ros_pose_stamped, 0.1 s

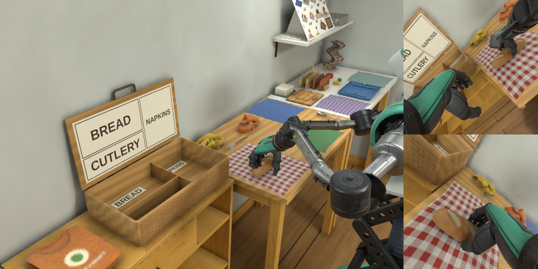R 556 50 839, 2 2 -100, 100 1 2, 46, tips 15 12 124, 21 73 126, 3 73 125, -12 72 121, -28 69 110. L 445 260 953, 0 0 -100, -99 17 0, 59, tips 15 -10 124, 21 -84 126, 4 -84 125, -12 -85 122, -27 -87 109. Base. Camera -87 1342 1712, 54 -70 -46, -80 -61 0
right_pose: {position: {x: 0.5562, y: 0.0504, z: 0.8395}, orientation: {x: 0.705, y: 0.709, z: 0.011, w: 0.000}}
right_gripper: {position: 0.0462}
right_thumb: {thumb_x: 0.0150, thumb_y: 0.0116, thumb_z: 0.1243}
right_index: {index_x: 0.0209, index_y: 0.0726, index_z: 0.1258}
right_middle: {middle_x: 0.0032, middle_y: 0.0730, middle_z: 0.1251}
right_ring: {ring_x: -0.0124, ring_y: 0.0724, ring_z: 0.1208}
right_little: {little_x: -0.0281, little_y: 0.0690, little_z: 0.1096}
left_pose: {position: {x: 0.4450, y: 0.2598, z: 0.9527}, orientation: {x: -0.645, y: 0.764, z: 0.001, w: 0.001}}
left_gripper: {position: 0.0593}
left_thumb: {thumb_x: 0.0152, thumb_y: -0.0098, thumb_z: 0.1244}
left_index: {index_x: 0.0209, index_y: -0.0839, index_z: 0.1257}
left_middle: {middle_x: 0.0041, middle_y: -0.0844, middle_z: 0.1253}
left_ring: {ring_x: -0.0124, ring_y: -0.0850, ring_z: 0.1216}
left_little: {little_x: -0.0273, little_y: -0.0868, little_z: 0.1089}
base: {forward: 0.0000, left: 0.0000, turn_left: 0.000}

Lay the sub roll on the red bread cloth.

right_pose: {position: {x: 0.5562, y: 0.0503, z: 0.8398}, orientation: {x: 0.705, y: 0.709, z: 0.011, w: 0.000}}
right_gripper: {position: 0.0475}
right_thumb: {thumb_x: 0.0150, thumb_y: 0.0106, thumb_z: 0.1243}
right_index: {index_x: 0.0209, index_y: 0.0734, index_z: 0.1257}
right_middle: {middle_x: 0.0032, middle_y: 0.0740, middle_z: 0.1251}
right_ring: {ring_x: -0.0124, ring_y: 0.0734, ring_z: 0.1208}
right_little: {little_x: -0.0281, little_y: 0.0700, little_z: 0.1096}
left_pose: {position: {x: 0.4449, y: 0.2597, z: 0.9528}, orientation: {x: -0.645, y: 0.764, z: 0.001, w: 0.001}}
left_gripper: {position: 0.0595}
left_thumb: {thumb_x: 0.0149, thumb_y: -0.0093, thumb_z: 0.1244}
left_index: {index_x: 0.0209, index_y: -0.0847, index_z: 0.1257}
left_middle: {middle_x: 0.0041, middle_y: -0.0848, middle_z: 0.1253}
left_ring: {ring_x: -0.0124, ring_y: -0.0848, ring_z: 0.1216}
left_little: {little_x: -0.0273, little_y: -0.0869, little_z: 0.1089}
base: {forward: 0.0000, left: -0.0001, turn_left: 0.000}
